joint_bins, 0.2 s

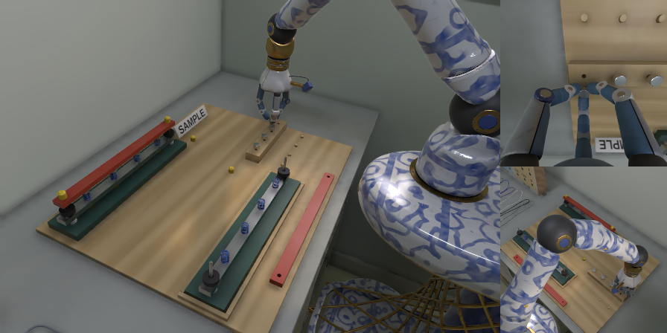R joints -7 40 -29 100 25 47 -94, 524 -120 52, 0 0 -100, 50 87 0, 11, tips 0 -13 146, 12 7 146, -12 7 146. Torso joints 544. Base. Camera 217 749 564, 31 -73 -61, -90 -43 6

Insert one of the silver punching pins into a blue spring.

124 124 122 127 128 134 128 0 128 128 128 128 128 128 128 128 128 128 128 128 128
